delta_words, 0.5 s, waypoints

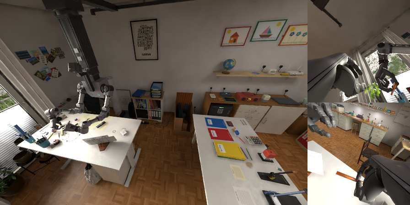R -1183 903 856, 33 93 15, 1 15 -99, 0, tips 15 37 108, 21 53 110, 5 44 63, -12 43 57, -28 39 51. L -1031 820 781, -93 36 9, 37 92 12, 22, tips 15 -29 124, 22 -65 126, 5 -65 125, -11 -40 66, -27 -37 60. Base. Camera 1220, -3 57 82, 100 6 0

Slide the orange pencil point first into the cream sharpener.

R right 31 up 39 near 48 tipaway 5 cw 20 tipright 2t501505498i500495497m500500500r500499501l500499501 L left 28 down 1 away 9 tipnear 3 cw 5 tipleft 3 close 1t500500500i500500500m500500500r500500499l500500499 B500500500
